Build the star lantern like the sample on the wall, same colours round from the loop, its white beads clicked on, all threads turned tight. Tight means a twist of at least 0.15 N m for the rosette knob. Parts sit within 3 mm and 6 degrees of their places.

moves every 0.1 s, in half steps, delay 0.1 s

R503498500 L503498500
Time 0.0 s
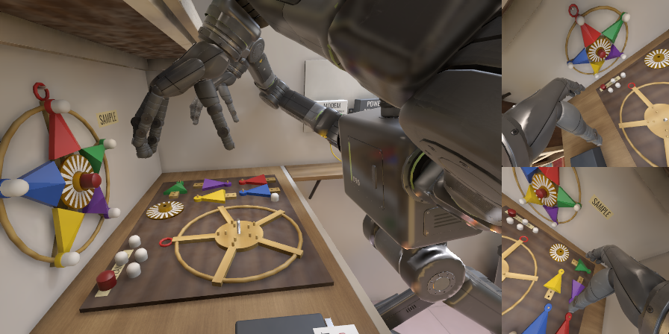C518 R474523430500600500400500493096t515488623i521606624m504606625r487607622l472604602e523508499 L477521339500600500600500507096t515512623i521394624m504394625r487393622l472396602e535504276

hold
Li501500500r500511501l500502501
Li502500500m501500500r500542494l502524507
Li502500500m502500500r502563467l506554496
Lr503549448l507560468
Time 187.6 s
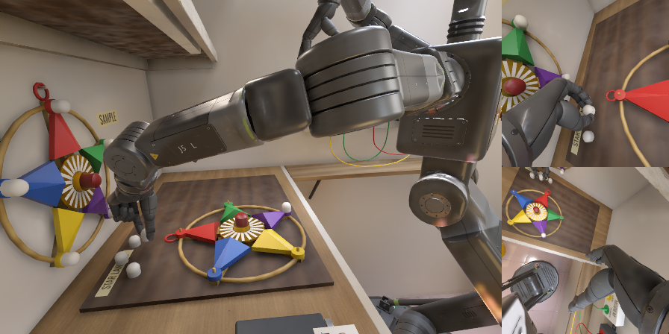C518 R554486435540591493411540523096t515488623i521606624m504606625r487607622l472604602e607457490 L444570364500600500564500423017t515470625i524439625m506438626r490460559l479460553e527502320

L563496565500496500500t501487496i499506498m500507497l500499499
L550514553501496498500t501486496i498507498r500499499l500499499
L532524531t501486496m500508497
L515524517r500499499
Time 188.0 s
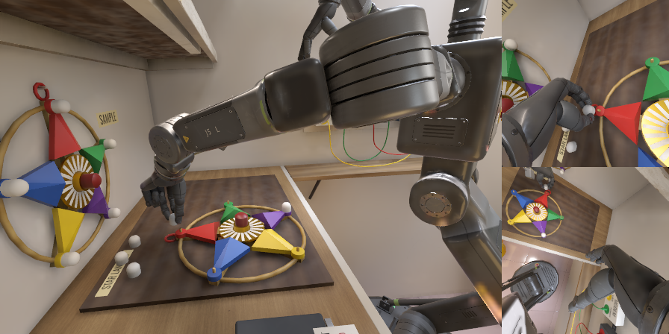C518 R554486435540591493411540523096t515488623i521606624m504606625r487607622l472604602e607457490 L455570375500600500567500425016t515470624i524439625m506438626r490458557l478459551e532499316

L505516507500500500500r500499499
hold
hold
hold
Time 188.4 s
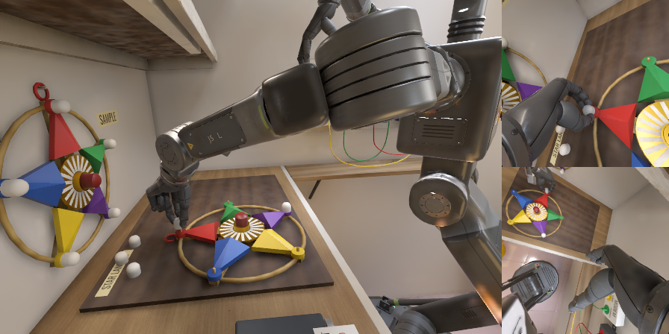C518 R554486435540591493411540523096t515488623i521606624m504606625r487607622l472604602e607457490 L456573376500600500567500425016t515470624i523439626m506438626r490458556l478458551e532499316

L502498501
L502502501
L500506503
L500508503
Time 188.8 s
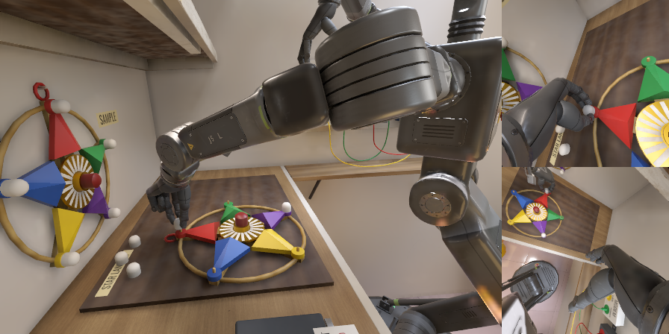C518 R554486435540591493411540523096t515488623i521606624m504606625r487607622l472604602e607457490 L456574376500600500567500425016t515470624i523439626m506438626r490457556l478458551e532500316

L502508501
L503510503
L503510503
L502508501t500490497i499505498m500506497
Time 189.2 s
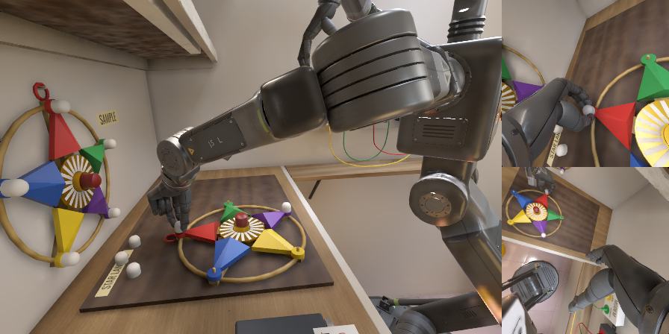C518 R554486435540591493411540523096t515488623i521606624m504606625r487607622l472604602e607457490 L456576376500600500567500425016t515470624i523439626m506438626r490457556l478458551e531500317

L502504501
L502502501498500499500t500489497m500506498
Lt500487497m500506498
Lt501486496i499506498m500507497
